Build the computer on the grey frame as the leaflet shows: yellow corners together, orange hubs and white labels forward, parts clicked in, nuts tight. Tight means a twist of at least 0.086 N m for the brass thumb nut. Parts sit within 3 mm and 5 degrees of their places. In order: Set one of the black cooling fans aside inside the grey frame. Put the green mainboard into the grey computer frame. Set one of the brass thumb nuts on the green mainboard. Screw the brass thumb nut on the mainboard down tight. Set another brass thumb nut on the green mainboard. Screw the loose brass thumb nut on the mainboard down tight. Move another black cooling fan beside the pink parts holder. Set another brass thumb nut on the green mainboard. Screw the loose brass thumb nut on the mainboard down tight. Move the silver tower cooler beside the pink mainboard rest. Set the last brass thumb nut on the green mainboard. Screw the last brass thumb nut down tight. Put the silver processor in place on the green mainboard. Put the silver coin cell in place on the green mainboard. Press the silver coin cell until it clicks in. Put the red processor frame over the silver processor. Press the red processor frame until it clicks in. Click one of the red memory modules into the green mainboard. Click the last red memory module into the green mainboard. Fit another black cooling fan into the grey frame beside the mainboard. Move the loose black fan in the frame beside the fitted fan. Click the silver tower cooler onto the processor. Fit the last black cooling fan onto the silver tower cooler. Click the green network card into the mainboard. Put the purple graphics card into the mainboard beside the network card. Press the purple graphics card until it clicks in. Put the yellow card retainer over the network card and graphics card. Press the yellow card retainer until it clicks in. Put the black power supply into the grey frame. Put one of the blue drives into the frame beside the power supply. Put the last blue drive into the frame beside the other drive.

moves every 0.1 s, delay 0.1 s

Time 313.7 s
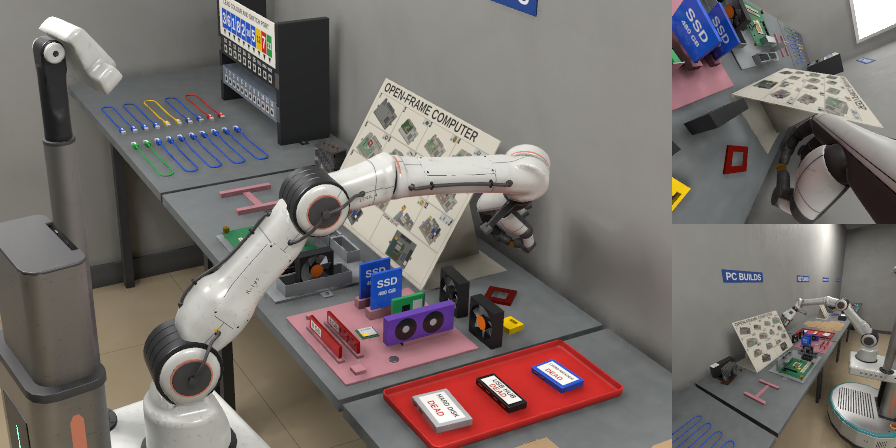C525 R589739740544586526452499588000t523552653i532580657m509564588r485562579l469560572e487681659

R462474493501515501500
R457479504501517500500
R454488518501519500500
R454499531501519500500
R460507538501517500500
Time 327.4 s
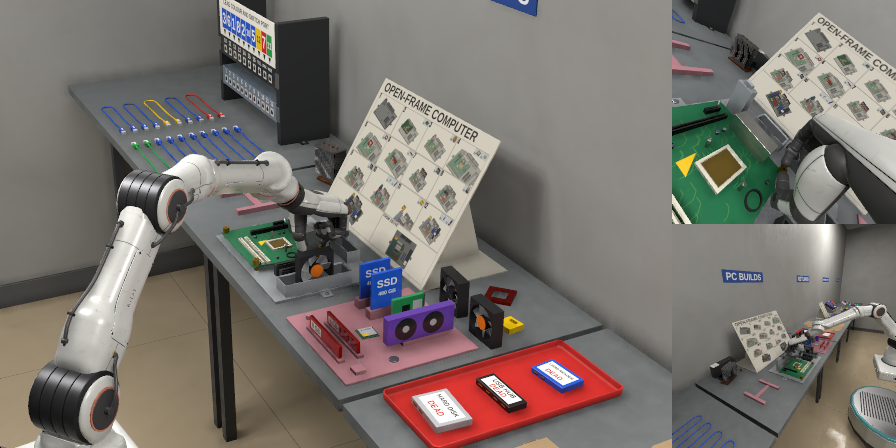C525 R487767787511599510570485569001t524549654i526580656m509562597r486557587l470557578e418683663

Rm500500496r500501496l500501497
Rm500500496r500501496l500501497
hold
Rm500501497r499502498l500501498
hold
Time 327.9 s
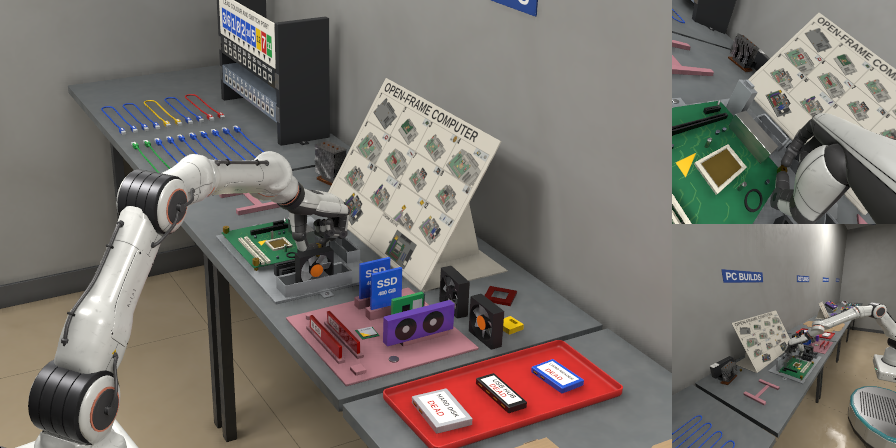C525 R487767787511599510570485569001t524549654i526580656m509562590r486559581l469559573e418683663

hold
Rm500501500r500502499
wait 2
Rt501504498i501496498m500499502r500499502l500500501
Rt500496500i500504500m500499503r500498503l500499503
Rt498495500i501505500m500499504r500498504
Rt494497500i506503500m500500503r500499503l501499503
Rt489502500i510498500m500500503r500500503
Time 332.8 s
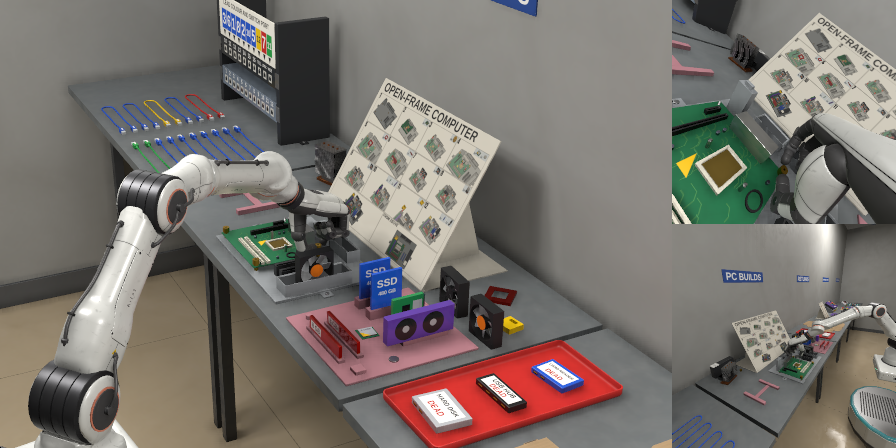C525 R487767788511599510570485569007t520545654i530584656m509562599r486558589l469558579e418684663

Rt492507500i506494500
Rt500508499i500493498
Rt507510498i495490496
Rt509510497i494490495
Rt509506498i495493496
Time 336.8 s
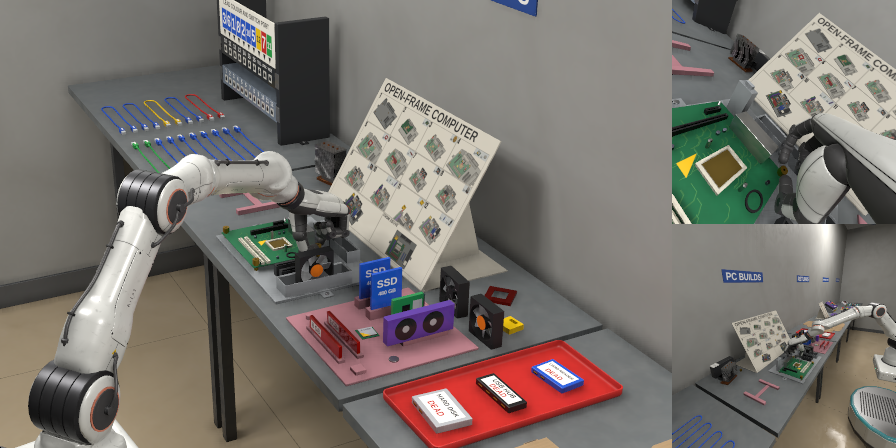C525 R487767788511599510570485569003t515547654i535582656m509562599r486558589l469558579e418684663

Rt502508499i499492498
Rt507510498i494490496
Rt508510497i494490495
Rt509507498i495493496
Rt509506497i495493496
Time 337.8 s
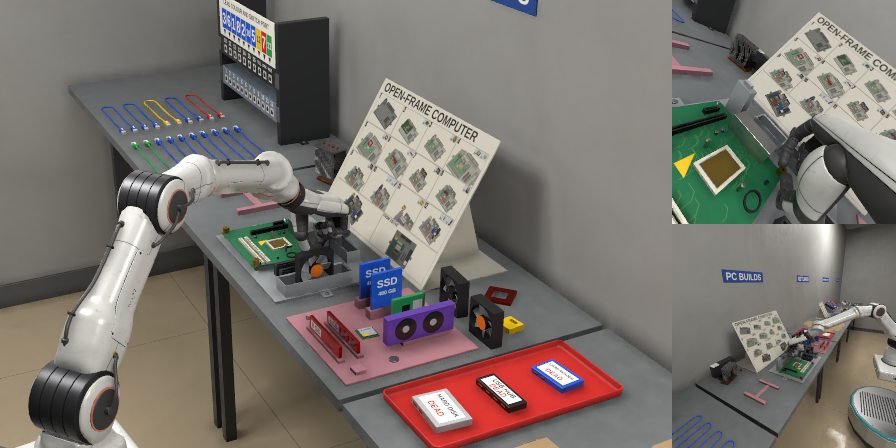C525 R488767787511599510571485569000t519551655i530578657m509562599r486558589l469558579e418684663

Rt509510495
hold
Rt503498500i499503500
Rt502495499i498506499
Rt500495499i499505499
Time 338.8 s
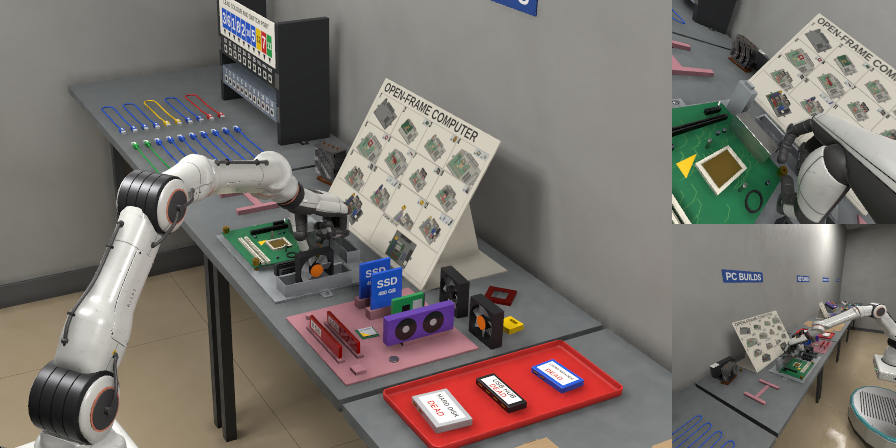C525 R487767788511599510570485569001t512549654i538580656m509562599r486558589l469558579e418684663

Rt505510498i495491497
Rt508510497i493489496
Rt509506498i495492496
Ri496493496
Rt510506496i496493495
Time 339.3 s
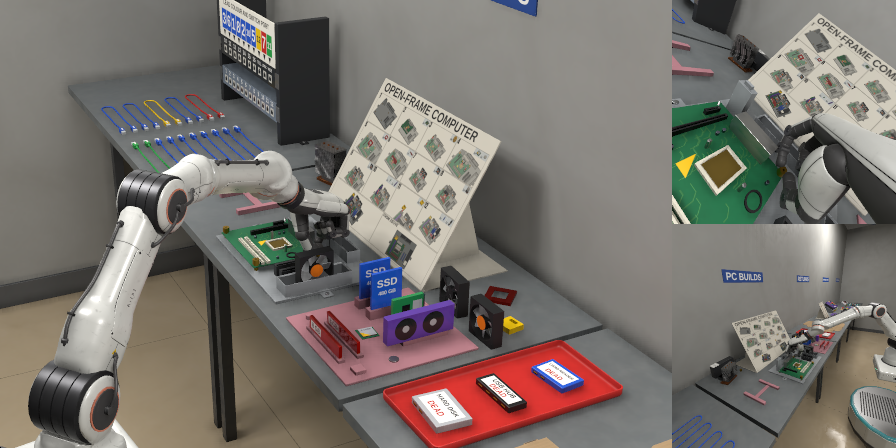C525 R488767787511599510570485569000t513554655i536575656m509562599r486558589l469558579e418684663

Rt510507496i495493495
Rt511507496i495493495
Rt511508496i495493495
Rt511509495i496492495
Rt510510495i497492495
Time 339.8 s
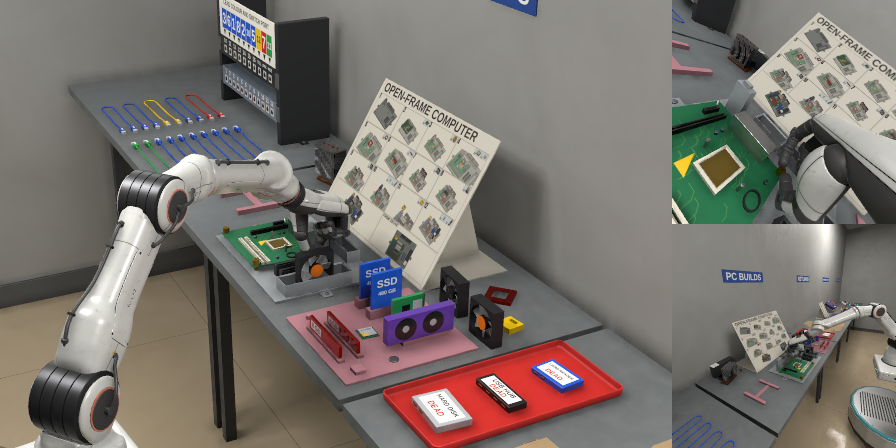C525 R488766787511599510570485569000t519550655i530578657m509562599r486558589l469558579e418684663

hold
Rt503499499i498502500
Rt502496499i499505500
Ri499506500
Rt497498500i503503500
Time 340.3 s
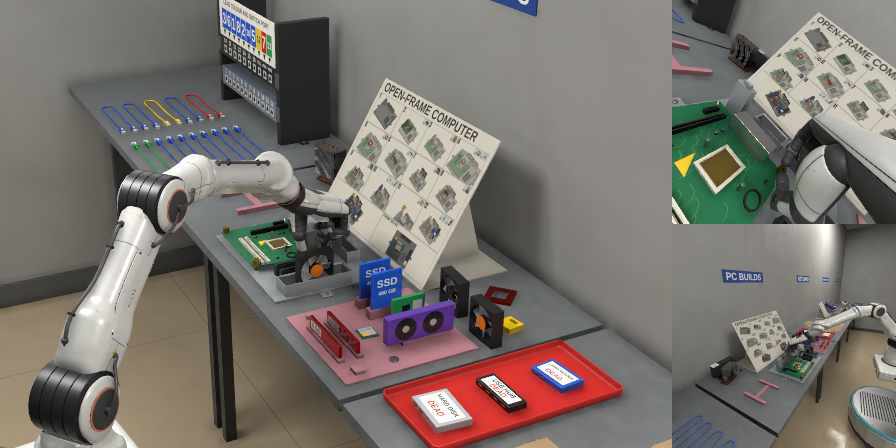C525 R488767787511599510570485569005t525546655i526582656m509562599r486558589l469558579e418684663

Rt491501500i508500500
Rt487504500i512496500
Rt489506500i510494500
Rt495507500i504493499
Rt503509498i497491497
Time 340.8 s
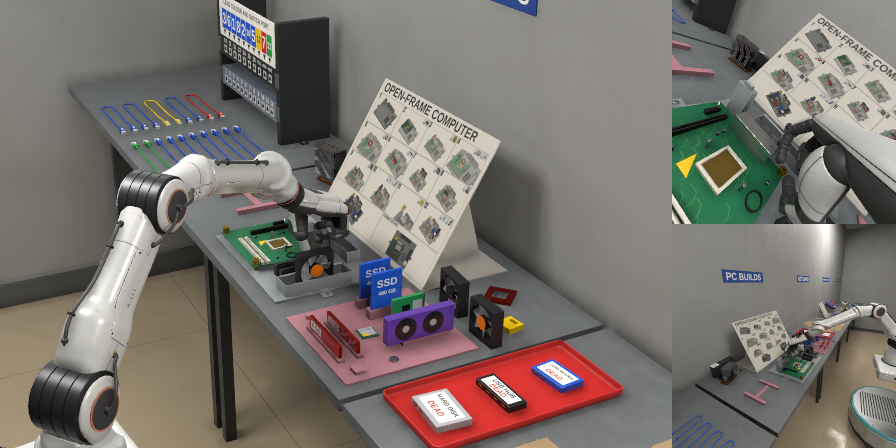C525 R487767788511599510570485569000t511550655i539579657m509562599r486558589l469558579e418684663

Rt508511497i493489495
Rt509507498
Ri495493496
Rt509506497i495493496
Rt510506496
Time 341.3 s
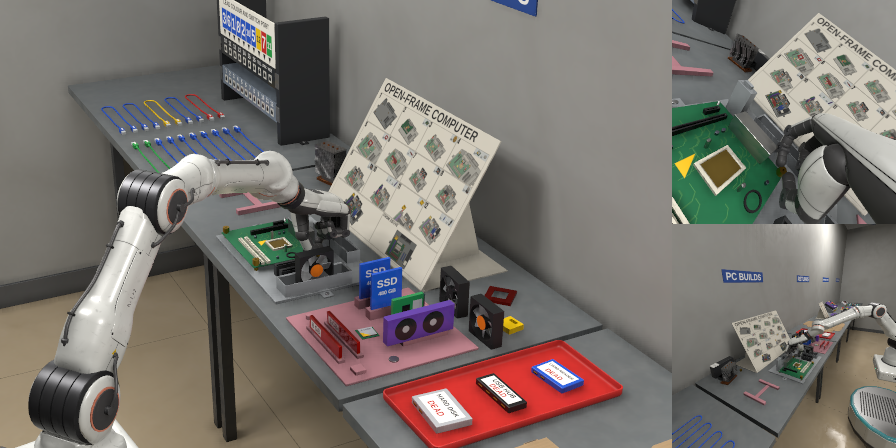C525 R488767787511599510570485569000t513554655i535576656m509562599r486558589l469558579e418684663

Rt511506496i495493495
Rt512507495i495493495
Rt512509495
Rt510510495i497492495
Rt508511495
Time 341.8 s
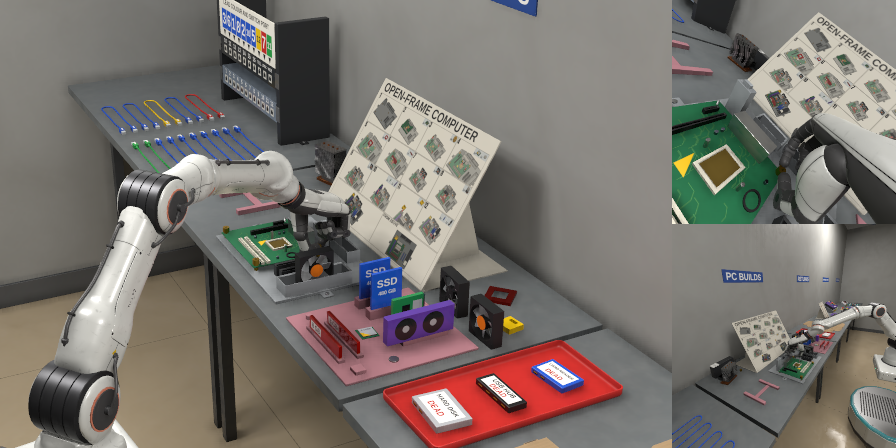C525 R488767787511599510571485569000t521549655i529578657m509562599r486558589l469558579e418684663

Rt504500499i498501500
Rt502497499i499504500
Rt501495500i499506500
Rt499497500i501504500
Rt493500500i506501500
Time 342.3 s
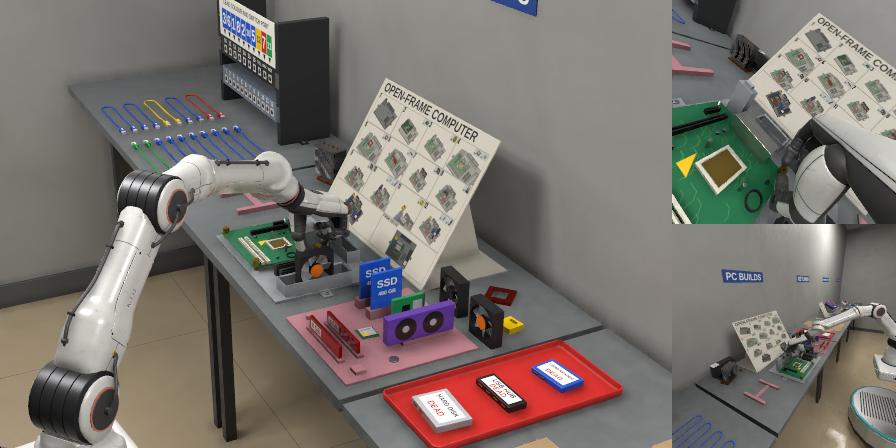C525 R487767788511599510570485569006t525545655i525584656m509562599r486558589l469558579e418684663

Rt488504500i511497500
Rt487506500i511494500
Rt492506499i506494499
Rt500508499i500492498
Rt507510497i495490496
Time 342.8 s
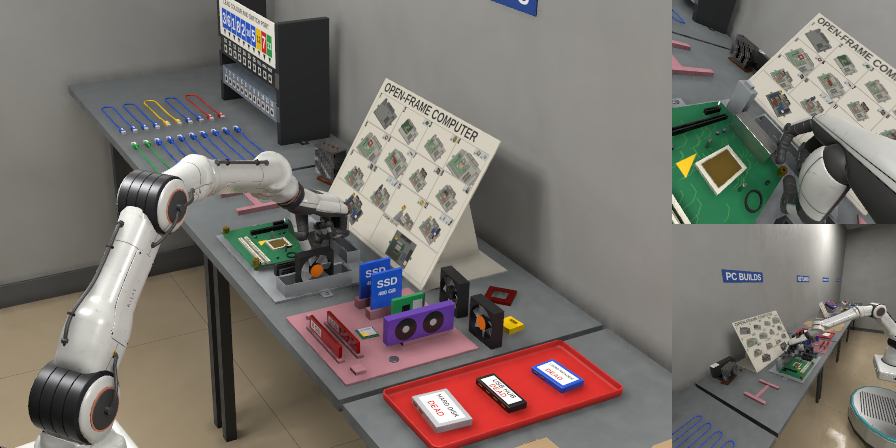C525 R487767787511599510570485569000t510551654i538578656m509562599r486558589l469558579e418684663

Rt509511497i494490496
Rt509506498i495493496
hold
Rt510506497i495494496
Rt511506496i495494495
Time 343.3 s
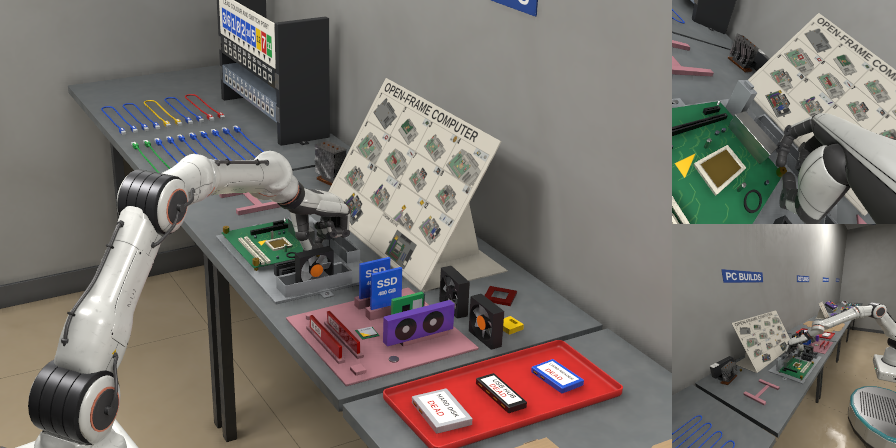C525 R488767787511599510570485569000t513554655i535575656m509562599r486558589l469558579e418684663

Rt512507496i495493495
Rt512508495i495493495
Rt512509495
hold
Rt509511494i500492496
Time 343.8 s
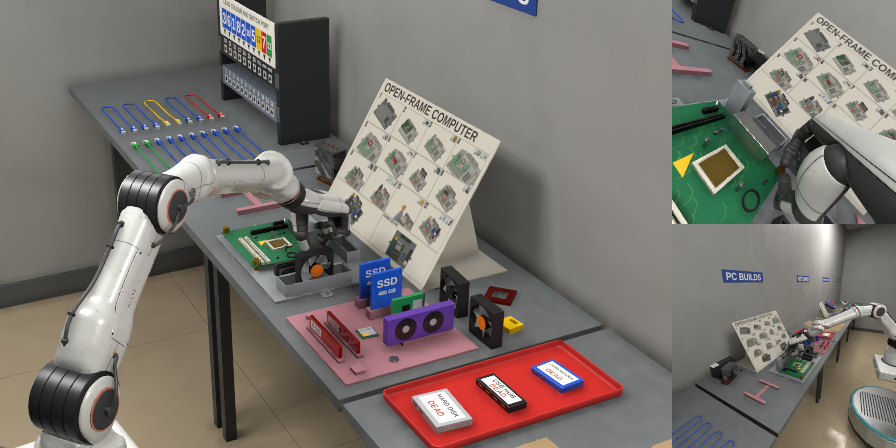C525 R488766787511599510571485569000t521549656i527578656m509562599r486558589l469558579e418683663

Rt503499499i498503501
Rt503496499i499506501
Rt501496499i499506500
Rt496498500i504503500
Rt490501500i509499500
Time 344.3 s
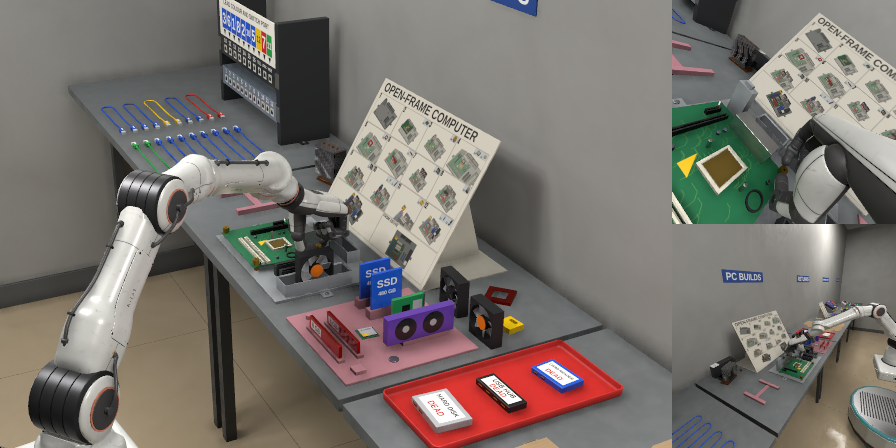C525 R487767788511599510570485570006t525545654i526584656m509562599r486558589l469558579e418684663

Rt487505500i512495500
Rt490507500i508494500
Rt496507500i502493499
Rt504509498i496491497
Rt508510497i494490496
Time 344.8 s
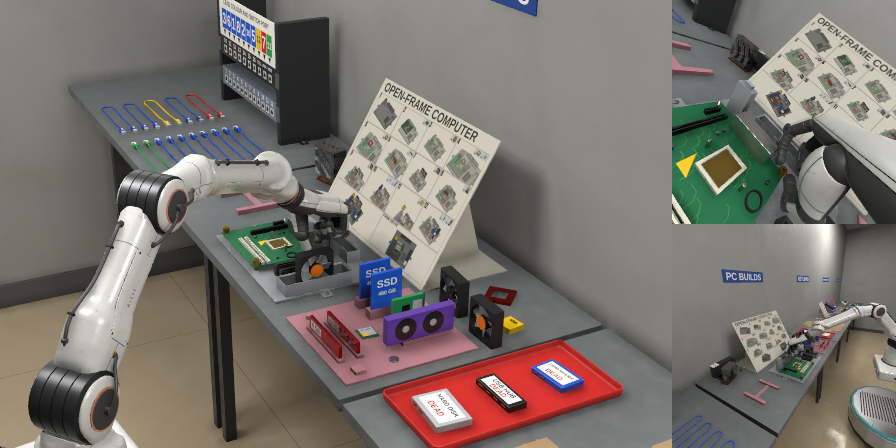C525 R487767787511599510570485569000t511553655i538576656m509562599r486558589l469558579e418684663

Rt509507498
Ri495493496
Rt509506497
Rt510506496i495493495
Rt511507495i495493494
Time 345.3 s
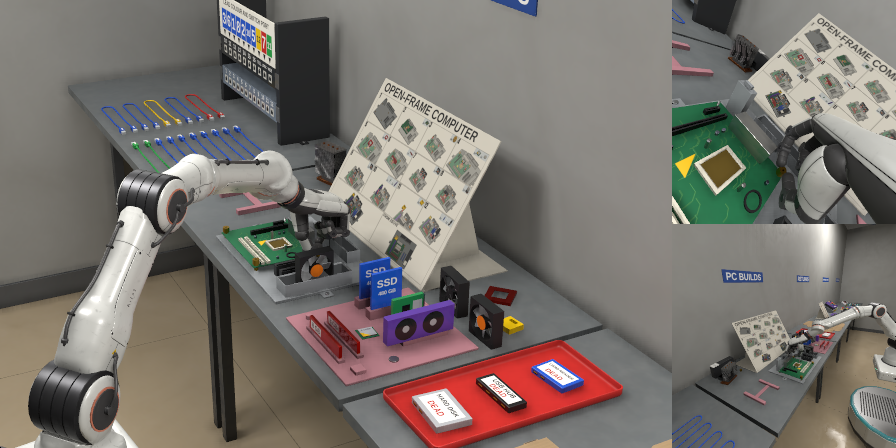C525 R488766787511599510570485569000t514553655i534576657m509562599r486558589l469558579e418683663

Rt511508495i495493494
Rt511509495i496492495
Rt510510495i498492496
hold
Rt504500499i499502500
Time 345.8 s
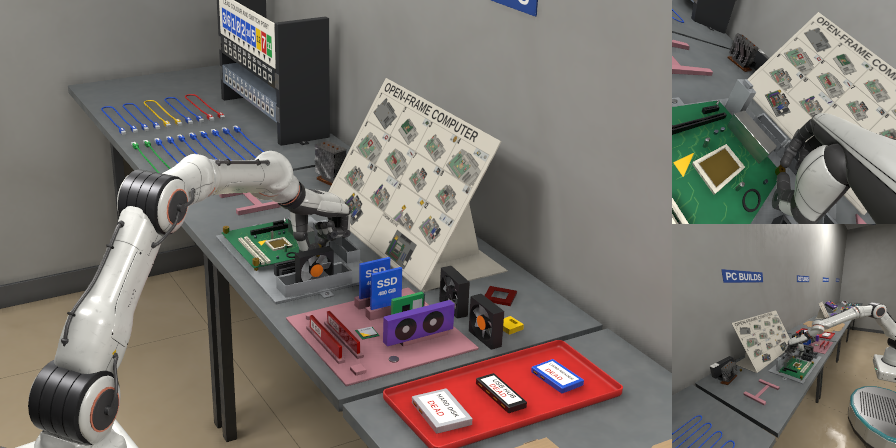C525 R488767787511599510571485569000t523549655i527578656m509562599r486558589l469558579e418684663

Rt502497499i498505500
Rt502496499i499506500
Rt498497500i502504500
Rt492500500i507500500
Rt487504500i511496500
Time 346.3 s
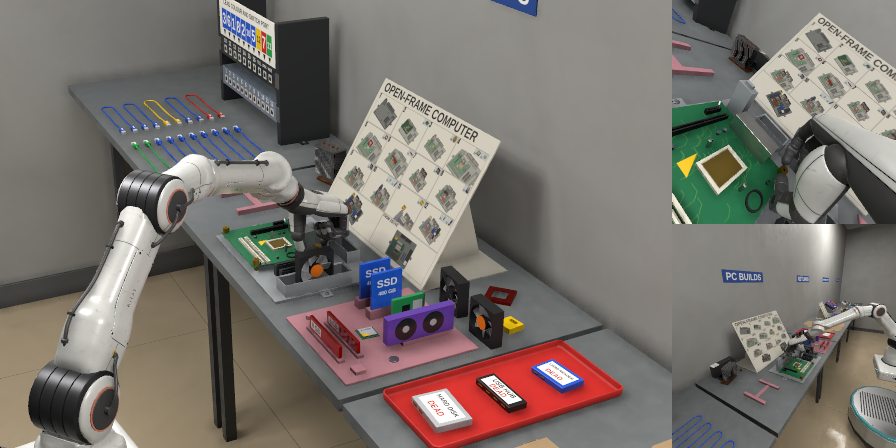C525 R487767788511599510570485569007t524545655i527585656m509562599r486558589l469558579e418684663

Rt487506500i510494500
Rt494507499i505494499
Rt502508499i499492498
Rt507510497i494490496
Rt508510498i494490496
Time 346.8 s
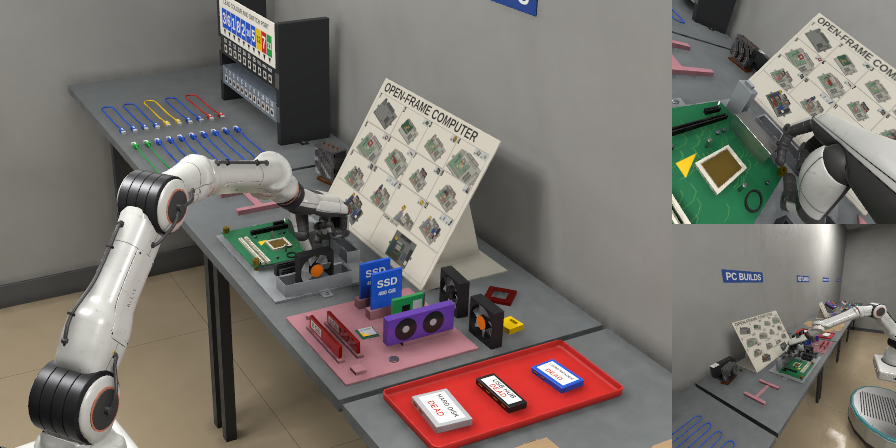C525 R487767787511599510570485569000t512554654i537575655m509562599r486558589l469558579e418684663

Rt508506498i495493496
Rt509506497
Rt509506497i495494496
Rt510506496
Rt511507496i496494495
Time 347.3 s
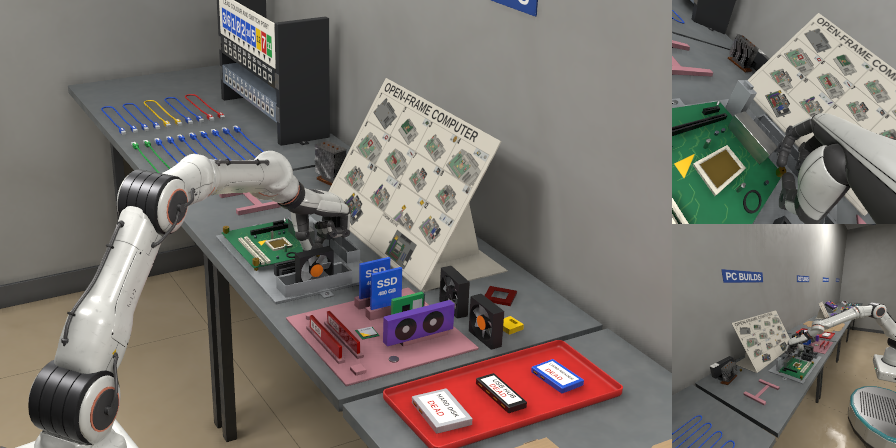C525 R488766787511599510570485569000t514553655i533576656m509562599r486558589l469558579e418684663

Rt511508495i496493495
Rt511508495
Rt510509495i497493496
hold
Rt502498499i500504501
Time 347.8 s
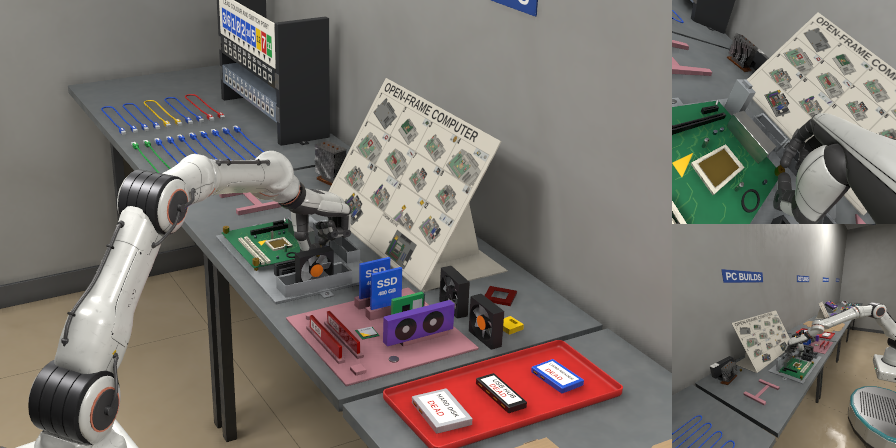C525 R488766787511599510571485569000t521549655i527578655m509562599r486558589l469558579e418683663

Rt500495499i501507501
Ri503506501
Rt495499500i505502500
Rt491503500i508497500
Rt490506500i509495500
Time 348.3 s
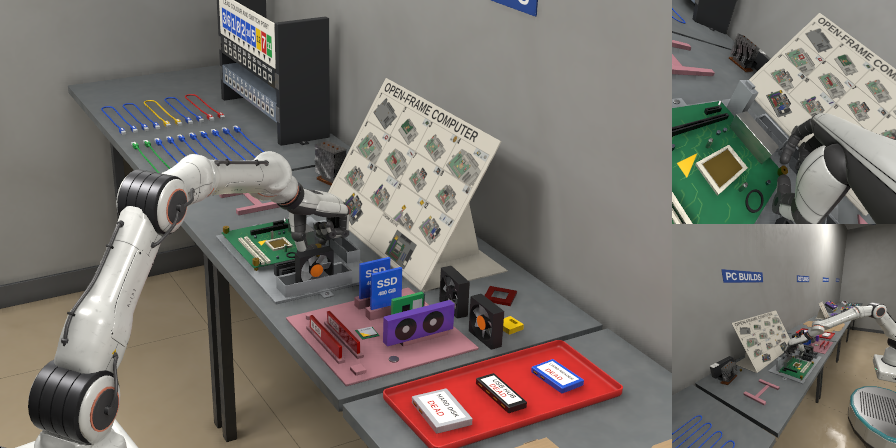C525 R487767788511599510570485569006t518545654i531584656m509562599r486558589l469558579e418684663

Rt493506500i505494500
Rt500507499i501493498
Rt506509498i495491497
Rt509510497i494490495
Rt509506499i495493497
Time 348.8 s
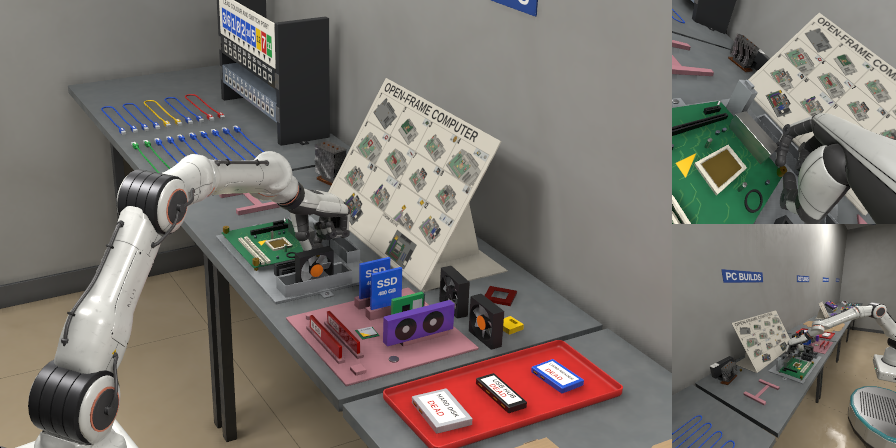C525 R487767787511599510570485569000t512554654i537575656m509562599r486558589l469558579e418684663

Rt508506498
hold
Rt508507497
Ri496493495
hold
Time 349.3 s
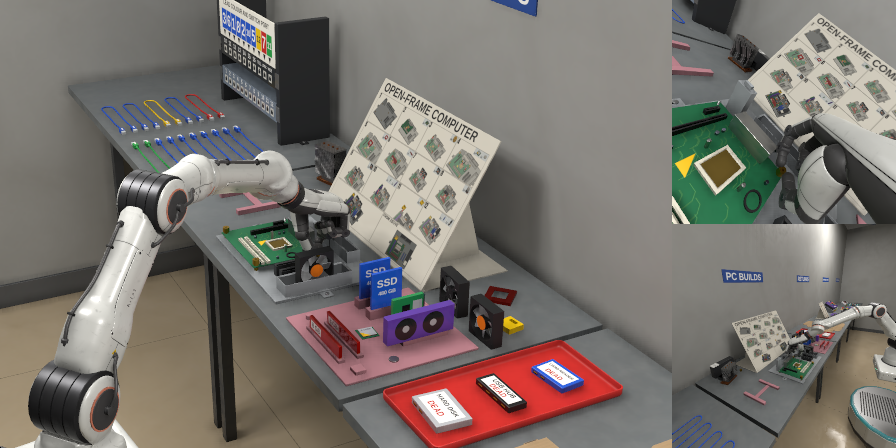C525 R488766787511599510570485569000t514553655i536576657m509562599r486558589l469558579e418683663

Rt508507496i496493495
hold
hold
Rt505509496
Rt501503498i500498498
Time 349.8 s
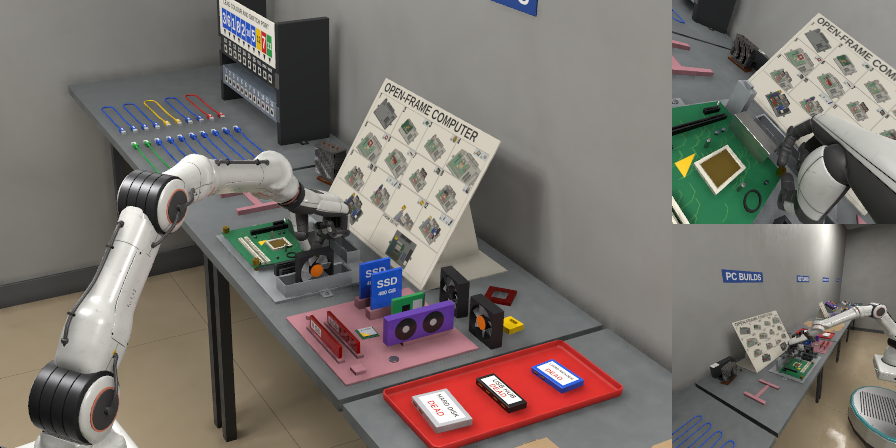C525 R488766787511599510570485569000t515552655i534577657m509562599r486558589l469558579e418684663

Rt498498499i503503499
Rt498496500i502504500
Rt501495500i499505500
Rt506495500i495505500
Rt509496500i492504500
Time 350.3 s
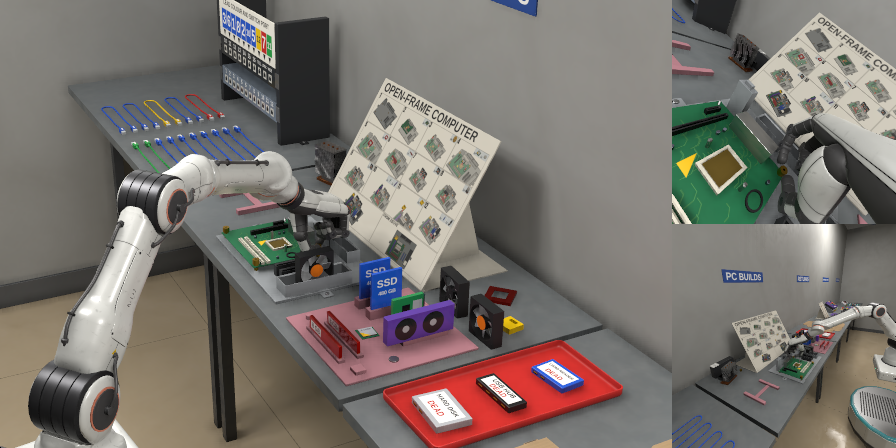C525 R487767788511599510570485569003t514548654i535582656m509562599r486558589l469558579e418684663

Rt501500500i499500500
Rt499501500i501500500m500500502r500500501l500499501
Rt503501500i498502500m500500505r500500503l500500502
Rt506500500i494504500m500500506l500500502
Rt505505500i495498500r500499504l501498504
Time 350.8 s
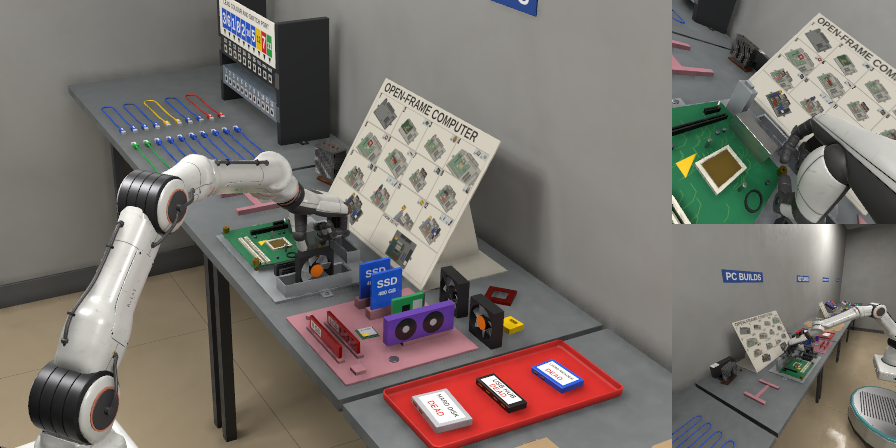C525 R487767787511599510570485569006t521546654i529585656m509562603r486558591l469558581e418684663

Rt502506500
Rt501501500
Ri500496501
Ri500496501
Ri500495500
Rt500503499i500498499
Rt501506498i501496497m500500497r500500497l500500498
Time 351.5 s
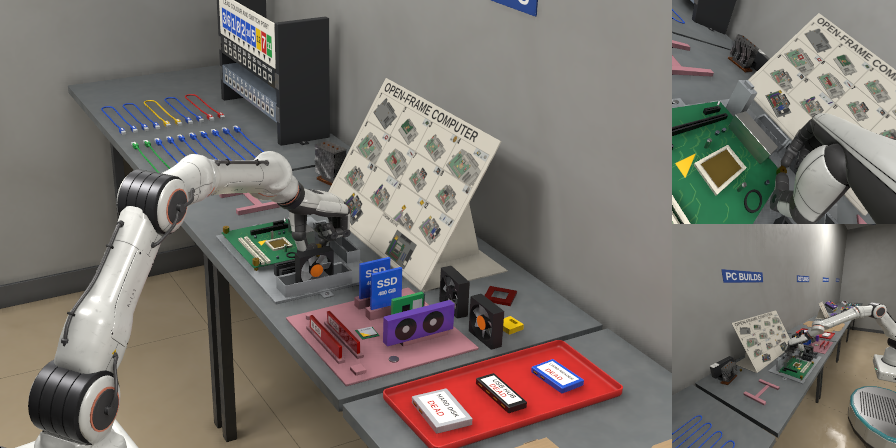C525 R488767787511599510570485569003t524547655i526580657m509562605r486557594l470555584e418683663

Rt501510496i501493495m500499495r500500496l501501496
Ri502492496r500500496
Rt502510496m500500495r500500496l501501496
Rm500500495r500500496l501501497
Rm500500496r500500496l501501497
Rm500500496r499501496l500501497
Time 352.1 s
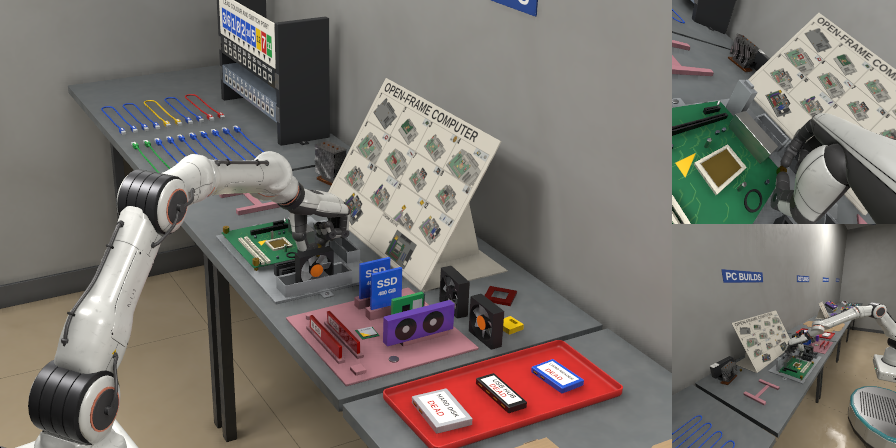C525 R488767787511599510570485569001t524548655i527579656m509562598r486557587l470557579e418683663

Rm500500496r499501496l500501497
Rm500500496r500501496l500501497
Rm500501496r500501497l500501497
hold
Rm500502498r499502498
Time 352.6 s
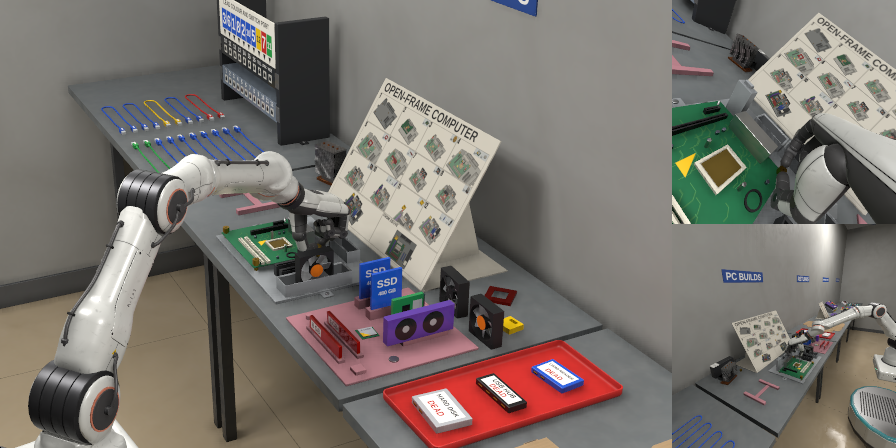C525 R488767787511599510570485569001t524548655i527579656m509562591r486558582l469559574e418683663

hold
hold
Rt501508497m500500501r500499501l500500501
Rt500499499i501502499m500499503r500499503l500499502
Rt499495500i501505500m500499504r500499504l501499503
Rt496496500i503504500m500499504l501499503
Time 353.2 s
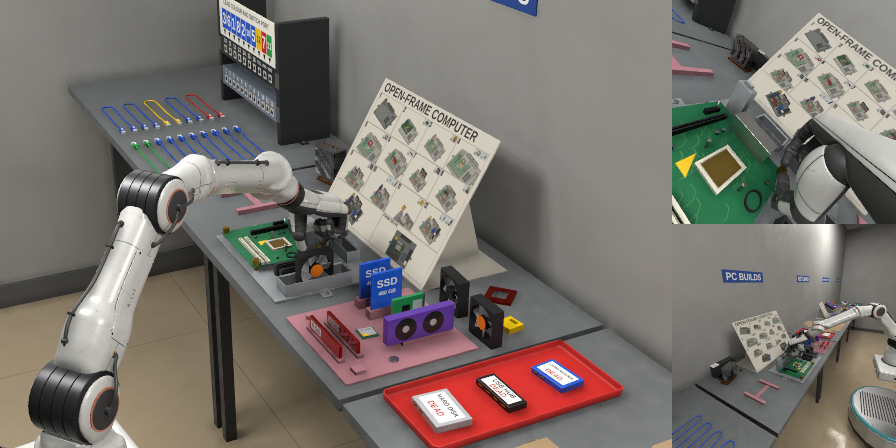C525 R488767787511599510570485569003t523547654i527581656m509563592r486559582l469558574e418683663

Rt492500500i507500500m500500503r500500503
Rt490504500i510496500m500500503l501500502
Rt491505500i508495500r500500502
Rt496506500i503494500m500500502r500499502l501500502
Rt503508499i497492498
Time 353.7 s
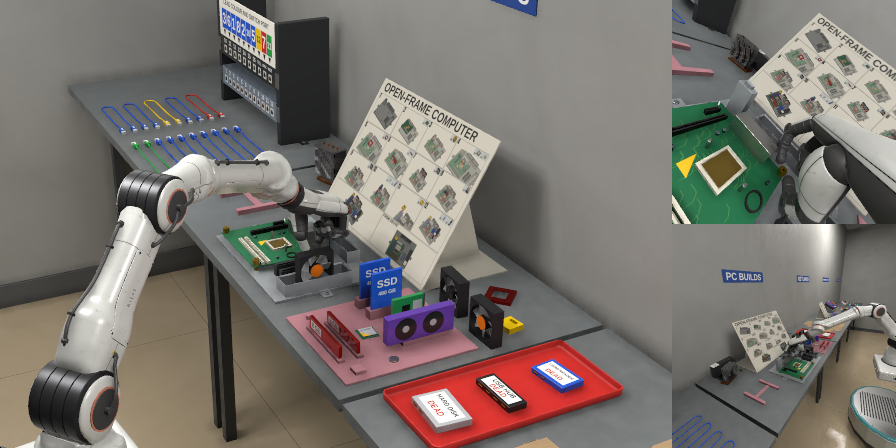C525 R487767788511599510570485569001t511549654i538579656m509563596r486558586l470558578e418684663

Rt508511498i494489496m500500502r500500501
Rt509507498i494492496r500500501
Rl500500501
Rt509507497r500500501
Rt510507496i496493495
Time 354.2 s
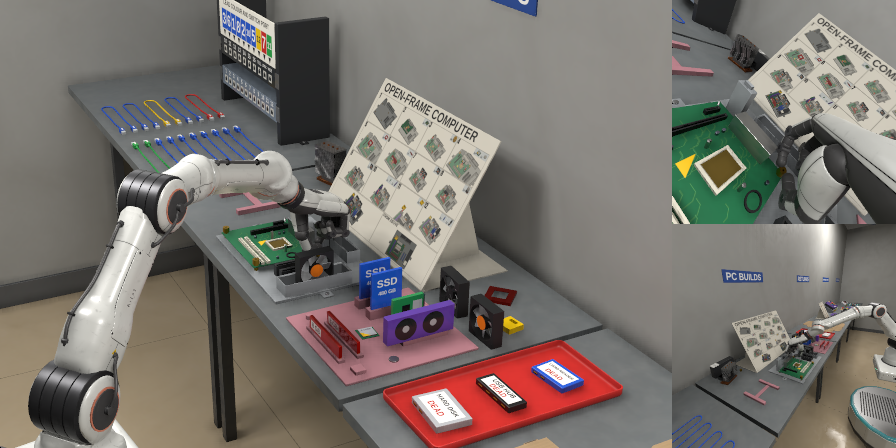C525 R488766787511599510570485569000t514552655i535576657m509563598r486558588l469558579e418684663

Rt510507496i495493495m500500501
Rt511508495
Rt510509495i496492495
Rt509510495i497492495
Rt508510495
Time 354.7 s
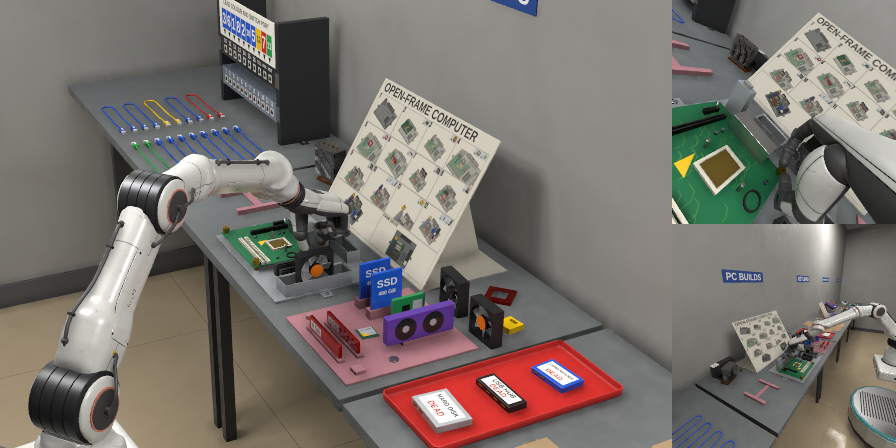C525 R488766787511599510570485569000t520549655i529578657m509563599r486558589l469558580e418684663

Rt504500499i498501500r500500501
Rt502497499i499504500
Rt501495499i500505499
Rt499497500i502504500
Rt493499500i506501500
